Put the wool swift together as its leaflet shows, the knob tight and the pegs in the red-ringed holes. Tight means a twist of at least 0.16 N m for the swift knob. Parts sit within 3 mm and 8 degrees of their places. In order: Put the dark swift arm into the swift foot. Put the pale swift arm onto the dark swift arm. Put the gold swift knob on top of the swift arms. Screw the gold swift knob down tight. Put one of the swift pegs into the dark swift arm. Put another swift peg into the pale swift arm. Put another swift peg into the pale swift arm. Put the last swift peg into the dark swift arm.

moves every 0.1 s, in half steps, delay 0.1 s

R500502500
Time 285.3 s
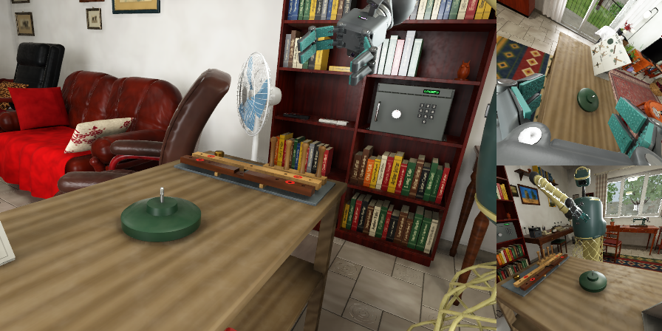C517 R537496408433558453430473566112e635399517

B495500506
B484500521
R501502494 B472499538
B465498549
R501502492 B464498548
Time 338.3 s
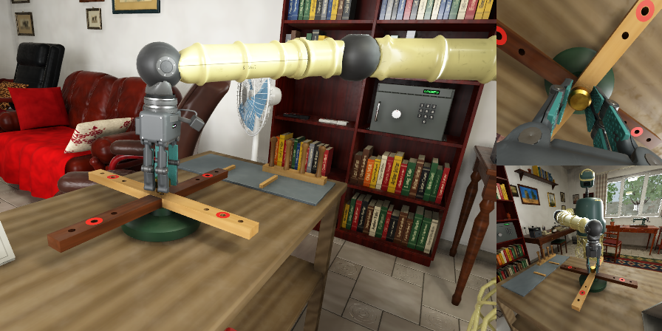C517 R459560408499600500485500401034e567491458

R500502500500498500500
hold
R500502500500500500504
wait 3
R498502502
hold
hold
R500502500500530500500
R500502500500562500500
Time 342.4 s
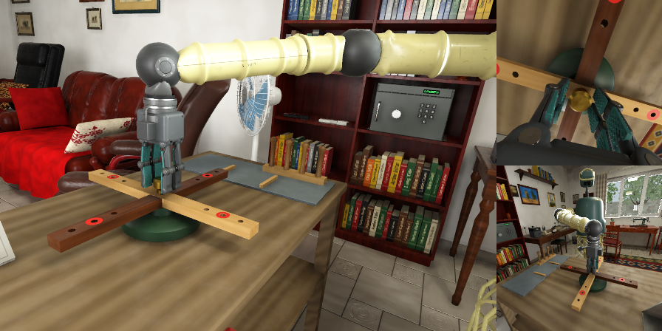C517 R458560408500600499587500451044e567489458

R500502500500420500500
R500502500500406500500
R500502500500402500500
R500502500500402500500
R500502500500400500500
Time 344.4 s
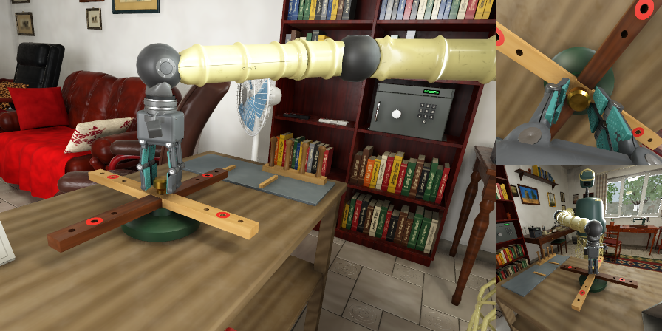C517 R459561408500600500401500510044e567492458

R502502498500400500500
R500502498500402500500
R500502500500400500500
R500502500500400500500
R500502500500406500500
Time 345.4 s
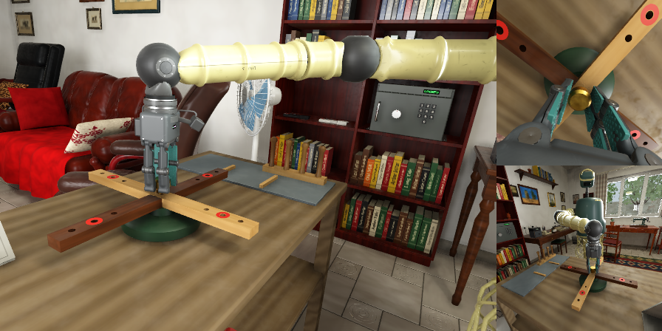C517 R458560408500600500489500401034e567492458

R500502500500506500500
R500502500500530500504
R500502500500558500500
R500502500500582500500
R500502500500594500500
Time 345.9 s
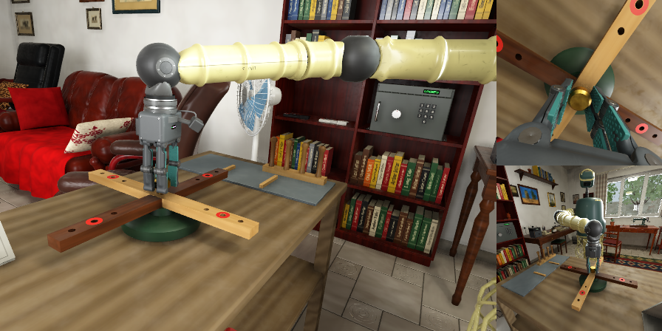C517 R458560408500600500467499405034e567492458

R500502500500598500500
R500502500500602500500
R500502500500602500500
R500502500500600500500
R498502498500600500500
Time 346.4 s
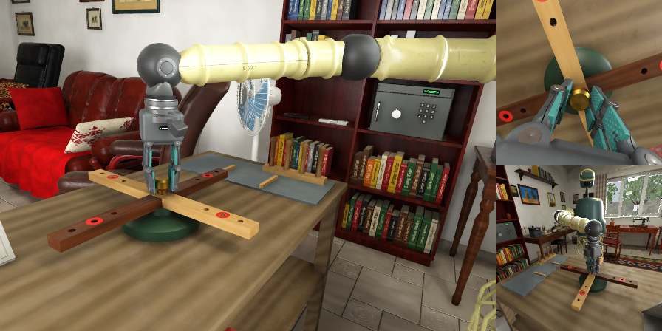C517 R459560408499600500405499469034e567491459

R498502498500602500500
R498502498500600500500
R498502500500600500500
R498502500500602500500
R496502500500602500500
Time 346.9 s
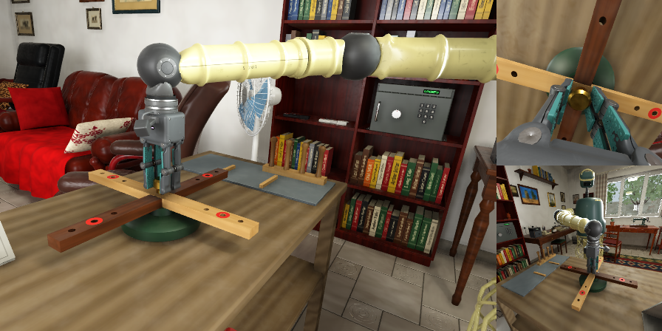C517 R459560408500600500419500559034e567491459

R496502500500600500500
R498502500502600500500e500500496
R498502500502600502500
R498502500500600502500
R498502500500602502500
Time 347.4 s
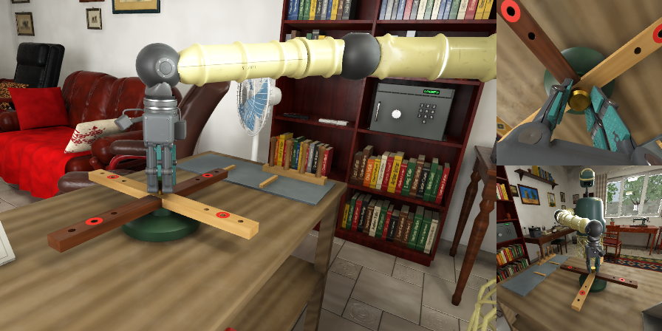C517 R459561408500600500501500600034e567491458

R498502500500602500500
R498502502500600500500
R498502502500602500500
R498502502502600500500
R498502502502602500500
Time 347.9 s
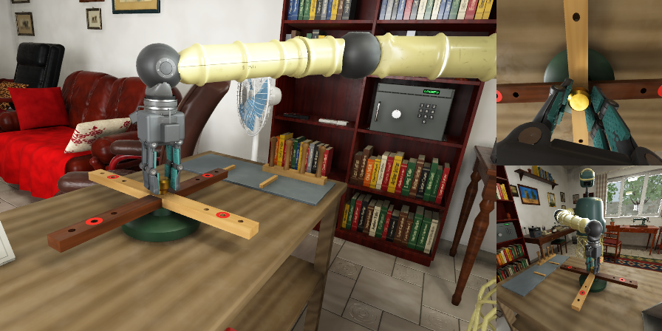C517 R459561408500600500582500558034e567490458

R498502502502600500500
R498502502500600500500
R498502502500592500500
R498502502502578500510
R498502502502548500500
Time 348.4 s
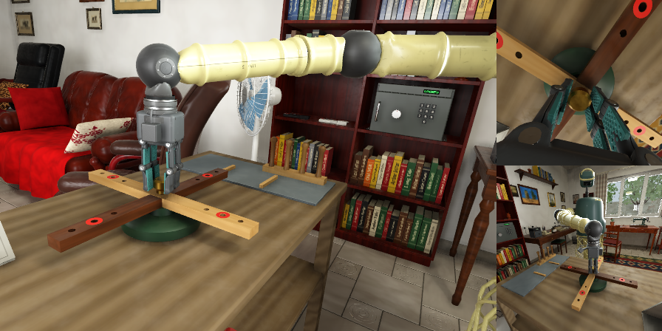C517 R459561408500600499595500470034e567489458

R500502500500514500500
R500502500500476500500
R500502500500444500500
R500502500500422500500
R502502500500408500500
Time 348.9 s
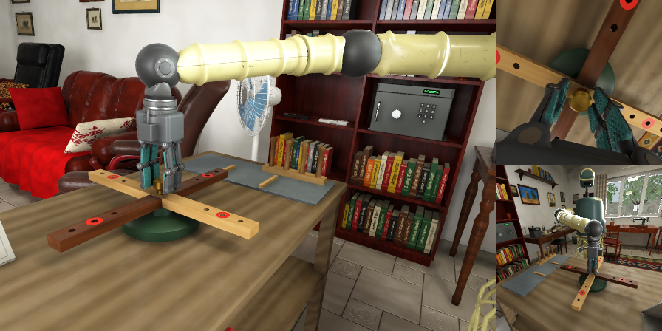C517 R458561408500600500595500469044e567489457

R502502500500402500500
R500502500500400500500
R500502500500400500500
R500502498500400500500
R500502500500400500500
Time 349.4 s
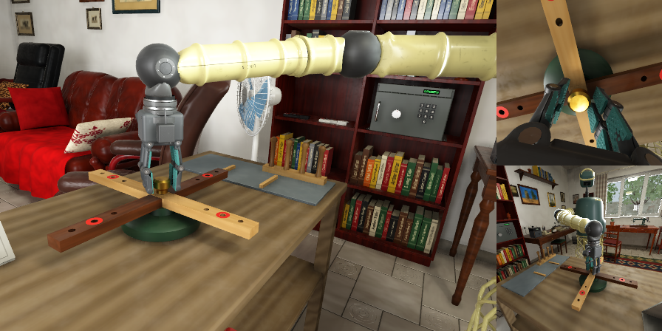C517 R458561408500600500583500556044e567490458

R500502500500402500500
R500502500500400498500
R500502500500400498500
R500502500498402500500
R500502500498400500500
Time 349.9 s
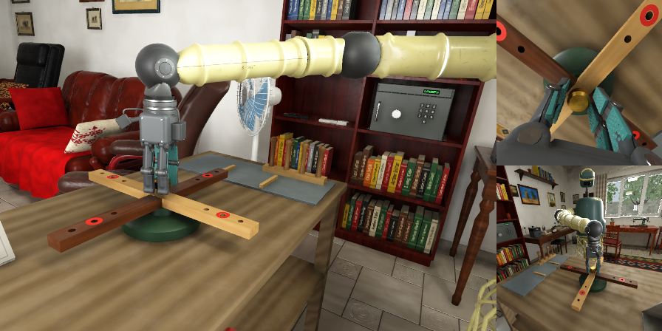C517 R458561408500600500503500600044e567490457

R500500500500400500500
R500500498500400500500
R500502498500400500500
R500502500500400500500
R500502500500400500500
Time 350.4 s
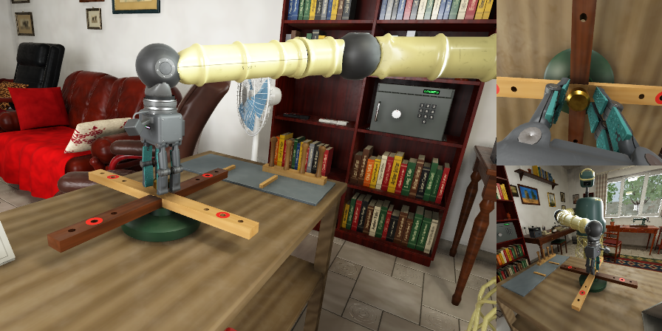C517 R458561408500600500422500562044e567491458

R500500500500400500500
R502502500498400500500
R500502500498400500500
R500502500500400500500
R500502498500400500500
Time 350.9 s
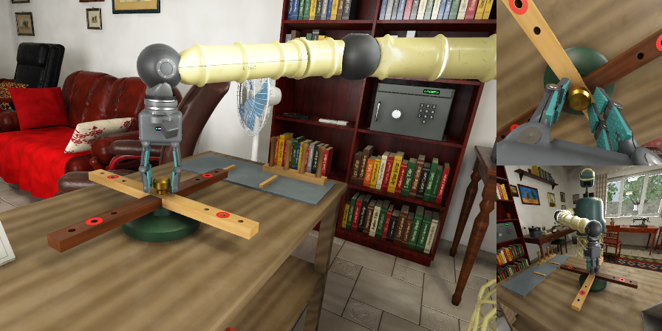C517 R458561408499600499404499473044e567491458

R500502498500400500500e500504500
R500502500500400500500
R500502500500408500500
R500500500500418500483
R502502498500444500500
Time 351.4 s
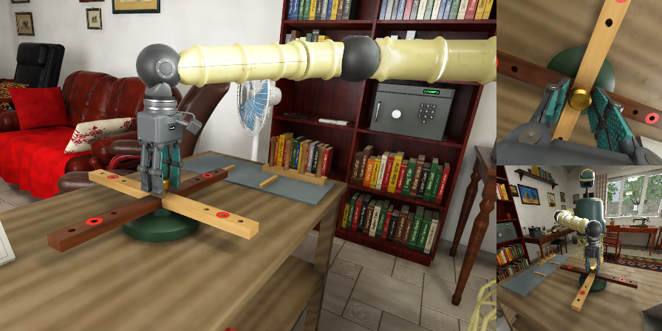C517 R458561408500600499463499407044e567492458

R500502500500472500500
hold
hold
R500502500500506500500
R500502500500530500504
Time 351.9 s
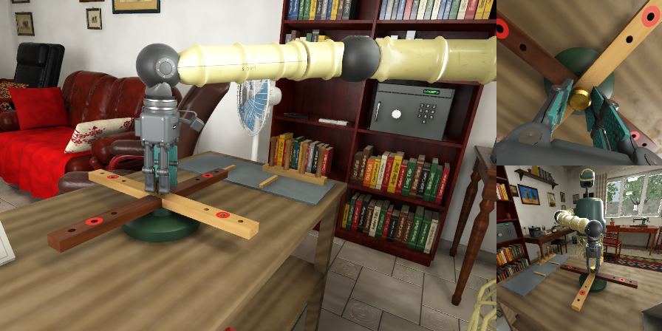C517 R459561408500600499489499401034e567492458

R500502500502558500500
R500502500502582500500
R500502500500596500500
R500502500500598500500
R500502500500600500500
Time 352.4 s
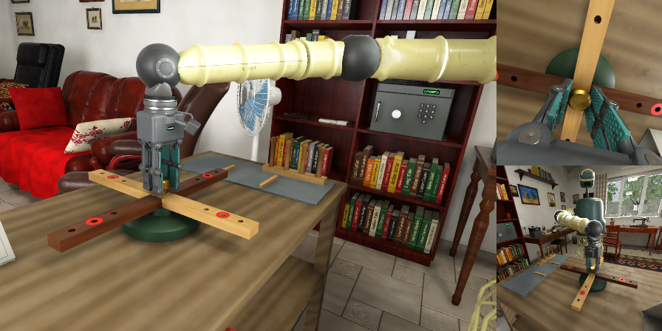C517 R459561408500600500436500423033e567492458

R500502500500600500500
R498502500500600500500
R498502500502600500500
R498502500502602500500
R498502500500602500500
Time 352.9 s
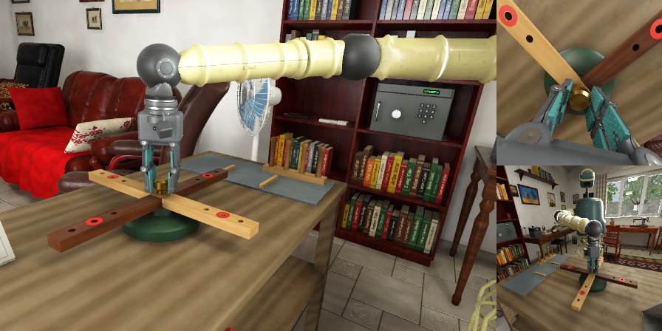C517 R459561408500600500400500506033e567491458

R498502500500600502500e500504504
R498502500500600502500
R498502500500600500500
R498502500500602500500
R498502500500602500500
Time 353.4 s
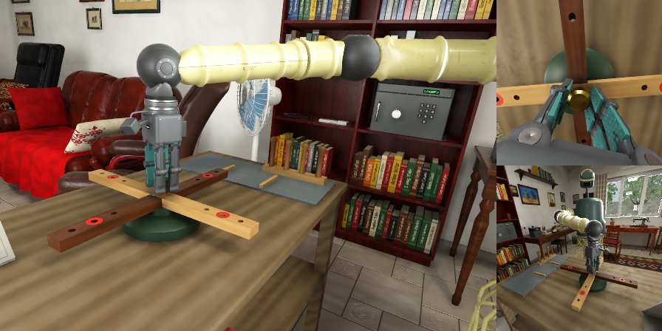C517 R459561408500600500446500584033e567492458

R498502500500600502500
R498502500502600502500
R498502500502600500500
R498502502502602500500
R498502502500602500500
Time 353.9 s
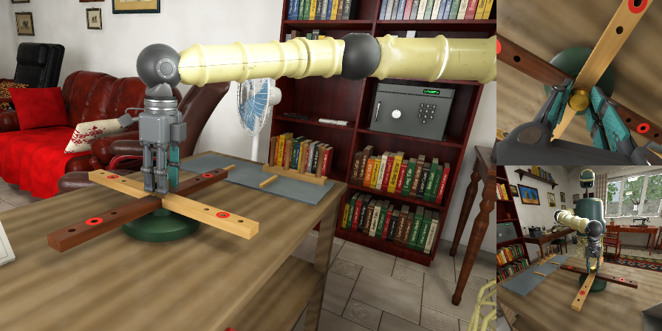C517 R459561408500600500537500593033e567491458

R498502502500602500500
R498502502502600500500
R498502502502602500500
R498502502502600500500
R498502502502600500500
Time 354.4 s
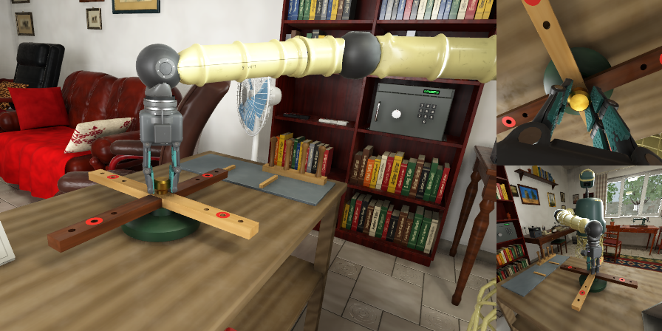C517 R459561408500600500597500524033e567490458

R498502502502592500500
R498502502500578500510
R498502502500548500500
R500502500502514500500
R500502498502476500500
